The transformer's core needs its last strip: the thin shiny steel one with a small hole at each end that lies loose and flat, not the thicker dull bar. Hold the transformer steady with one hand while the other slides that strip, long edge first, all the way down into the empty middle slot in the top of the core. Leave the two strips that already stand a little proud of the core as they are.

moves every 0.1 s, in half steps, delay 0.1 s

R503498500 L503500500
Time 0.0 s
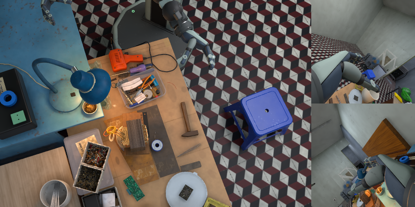C574 R420794422582484445443488419081t513490603i518589604m503590605r489590602e386792535 L542766359491509401401487508081t513510603i518411604m503411605r489410602e548728451

R503502500 L504502502
R504510502e499510498 L504512502e499512498
R502522503e500524500 L504522502e499526498
R501532502e500536500 L503534500e499538498
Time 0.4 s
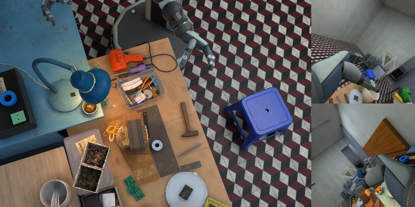C574 R420796422582484445443488419081t513490603i518589604m503590605r489590602e386793535 L542768359491509401401487508081t513510603i518411604m503411605r489410602e548729451

R503540500e500540497 L503542500e498542497
R503550500e498542494 L503552500e495544494
R503548500e498540494 L503550500e495544494
R501544502e500540497 L503544500e498544497
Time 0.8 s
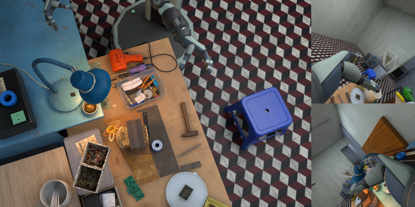C574 R420806422582484445443488419081t513490603i518589604m503590605r489590602e386802535 L542778359491509401401487508081t513510603i518411604m503411605r489410602e547737450

R502542503e500540497 L504542502e499544498
R504542502e500542497 L502542503e499544498
R503542500e499542496 L502544503e499544498
R503542500e500542497 L503544500e499544498
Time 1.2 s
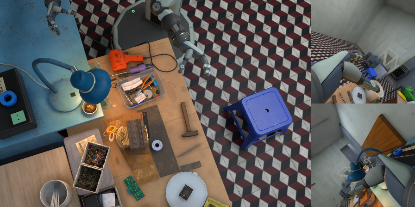C574 R420815422582484445443488419081t513490603i518589604m503590605r489590602e386811534 L542788359491509401401487508081t513510603i518411604m503411605r489410602e547746450

R503540500e499542498 L503542500e499544498
R503540500e499542498 L503542500e499544498
R501542502e499542498 L504542502e500544497
R501540502e500540500 L503540500e500542497
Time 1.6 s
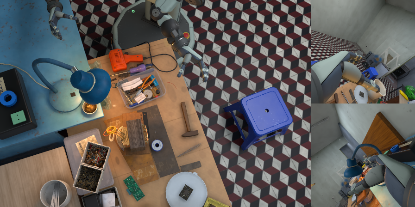C574 R420825422582484445443488419081t513490603i518589604m503590605r489590602e386820534 L542797359491509401401487508081t513510603i518411604m503411605r489410602e547756450

R502538503e500540500 L503538500e500542500
R504540502e499540498 L503542500e499542498
R503538500e500540497 L502540503e499542498
R503538500e500540497 L502540503e499542498
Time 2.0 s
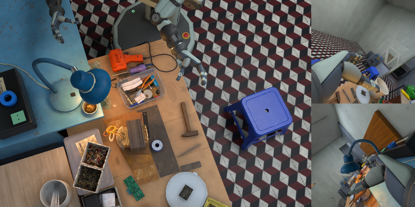C574 R420834422582484445443488419081t513490603i518589604m503590605r489590602e386829534 L542806359491509401401487508081t513510603i518411604m503411605r489410602e547765450

R501536502e500540500 L503538500e500542500
R501530502e501542502 L503532500e502542503
R503520500e501532502 L503520500e504530505
hold
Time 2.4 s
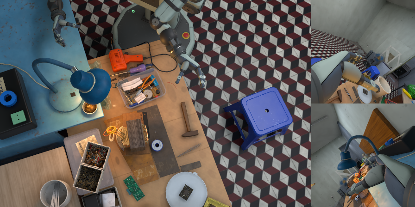C574 R420841422582484445443488419081t513490603i518589604m503590605r489590602e386838535 L542813359491509401401487508081t513510603i518411604m503411605r489410602e547774450

hold
hold
hold
hold
hold
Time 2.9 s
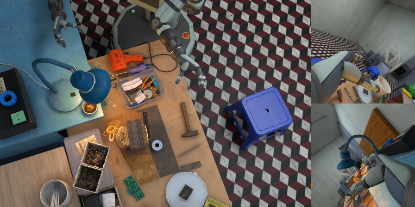C574 R420841422582484445443488419081t513490603i518589604m503590605r489590602e386840535 L542814359491509401401487508081t513510603i518411604m503411605r489410602e548775451

Li499500500m500504500r500501500
Li498500500m500524497r500515501
Li496500500m501545480r500540492
Li496500500m501545466r502553468
Lm501528462r502540454
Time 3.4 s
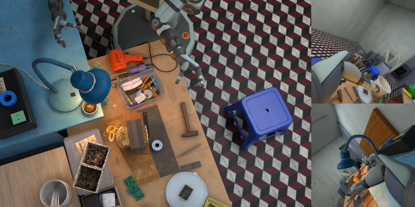C574 R420841422582484445443488419081t513490603i518589604m503590605r489590602e386840535 L542814359491509401401487508070t513510603i515411604m504445595r489438600e548775451

hold
hold
Lm501501496r500500494
L503502500t500499500i500502500
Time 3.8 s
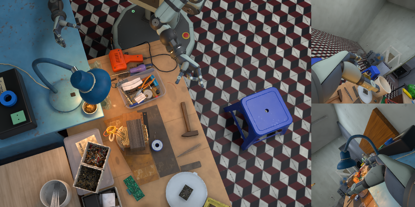C574 R420841422582484445443488419081t513490603i518589604m503590605r489590602e386840535 L542814359491509401401487508060t513511603i513412604m505463564r491467557e548775451

R511502494506498495500 L498512497506506498500t500496501i500505501
R522504483513496487500 L491524494515512496500t500492501i500508501
R537508472521494479500 L483538488524518495500t500490501i500508500
R549510465528492471500 L478552481531524494500t500489501i500506499
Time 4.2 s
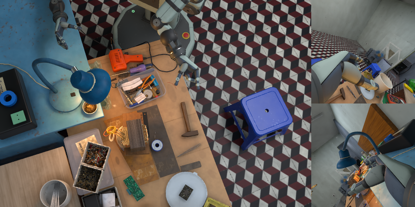C574 R422842419582482446444497417081t513490603i518589604m503590605r489590602e386838533 L540818358486516402401489512050t513505604i513422607m506463562r491467555e549775450

R557510459535492463500 L471562479537530492500t500489500
R564510456538492458500 L467566480540536490500t500489500i500504499
R569508455537494456500 L467566483540540490500t500490500i500507500
R573506457537496456500 L467564487537542489500t500499500i500502500
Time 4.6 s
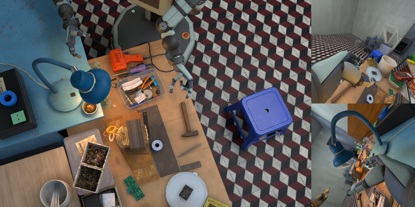C574 R434844410579472445454533417081t513490603i518589604m503590605r489590602e386829520 L532832354467544416406490532034t513492605i513428606m506463562r491467555e557777446

R574502458536498455500 L465560494533544490500t500497500i500505500m500500499
R574500461536498455500 L466556498528548491500t500502500i499500500m499500500
R573498464535500453500 L468550504527550492500t500497500i500504500
R574496466534500452500 L469546509522552493500t500500499i500501500m500500501
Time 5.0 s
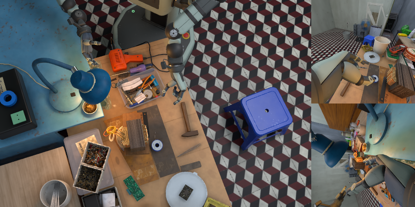C574 R449844400569461438473565429081t513490603i518589604m503590605r489590602e390820503 L524846354448564444420486559030t513490605i513432606m505463562r491467555e568781440

R576496467534502452500 L470540513516554495500t500494499i500507499m500500499
R573496467534502452500 L472536516512554496500t499500500i500501500m501500500
R570496467534504452500 L477528520508556497500t499500500i500501500e563542480
R566498467532504450500 L480522523502556499500t500499500m500500501
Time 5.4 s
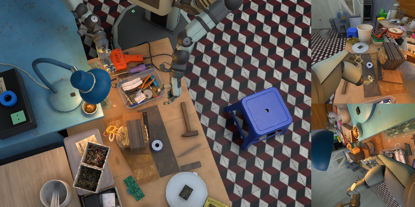C574 R465844392553455428501585447081t513490603i518589604m503590605r489590602e398813489 L517855357435572476448481583025t513487604i513436605m505463562r491467555e580787435

R562500465532504450500 L485518524496556501500t500498500
R557504466532504450500 L487514525491556502500
R552510465532506450500 L491510524484554502500e570572487
R545514460534506452500 L495506524478552504500e578598483
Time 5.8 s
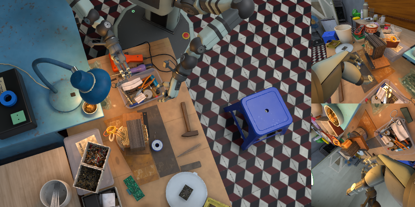C574 R477844383533456417533588467081t513490603i518589604m503590605r489590602e407811477 L514858363430571502486484598024t513486604i513435606m505463563r491467555e593797432

R540520457534506452500 L501504522472548506500e575612486
R533524457531506451500 L503504518468544507500e564614491
R524532456531506451500 L504506515462540506500e552616495
R516538452532506450500 L504508509459538506500e539612498
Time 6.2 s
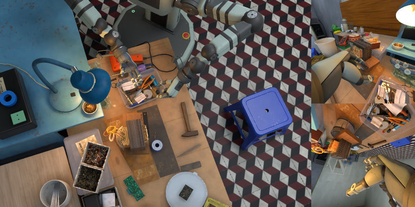C574 R485850373516468407563576484081t513490603i518589604m503590605r489590602e413816467 L515860367429569512520505598024t513486604i513435606m505463563r491467555e609819430

R511542449534506452500e511570461 L505512504455534507500e527606502
R507544447532506453500e503592465 L506520495450528508500e518592507
R501544452528506458500e504598472 L507526487449522506500e512564506
R497540457525506463500e509588478 L507532480448516505500e504530502
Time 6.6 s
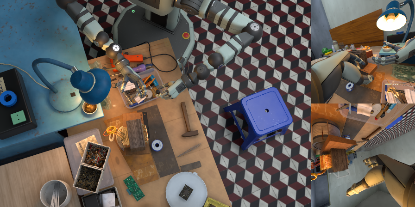C574 R486860361503487401586551496081t513490603i518589604m503590605r489590602e415831459 L516863366426568505541538583024t513486604i513435606m505463563r491467555e616842430

R497532470519504473500e511566484 L503538475444512503500e496500488
R497520480514502482500e510544490 L502546466442508504500e481476469
R497510490507502490500 L500552460444504503500e460464445
L497554460446502501500
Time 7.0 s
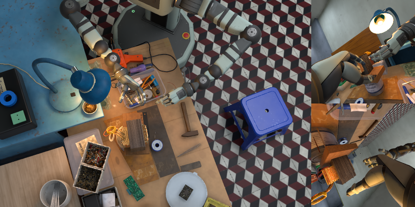C574 R485866355499500400594535499081t513490603i518589604m503590605r489590602e417845455 L516873358424563485545568558024t513486604i513435606m505463563r491467555e614844428

L495552461449500499500
L492548463454498500500
L493538470466498501500
L495526481476500501500
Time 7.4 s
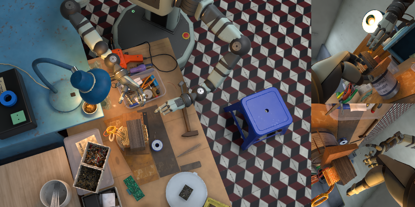C574 R485867354498500400594534499081t513490603i518589604m503590605r489590602e417846455 L514884349423554465545584530024t512486604i513435606m505463563r491467555e602842414

L497512492486500501500
hold
hold
hold
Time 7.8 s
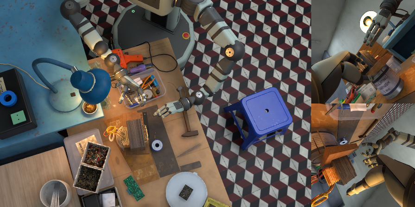C574 R485867354499500400594534499081t513490603i518589604m503590605r489590602e417846455 L514886347423550461545587523024t513486604i513435606m505463563r491467555e596846410

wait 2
L500496503
R500496503
L500496503
R500496503
hold
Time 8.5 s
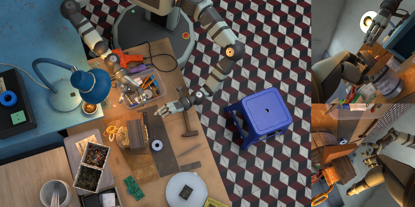C574 R485866354499500400594534499081t513490603i518589604m503590605r489590602e417846455 L514886347423550461545587523024t512486604i513435606m505463563r491467555e596846410

hold
L488502501
L476506501
L468508497
L466508496
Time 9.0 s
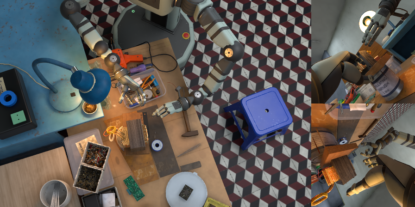C574 R485866354499500400594534499081t513490603i518589604m503590605r489590602e417846455 L511887347423550461544587523024t513486604i513435606m505463563r491467555e594846408

L469510496
L475514497
L483514498
L492516499
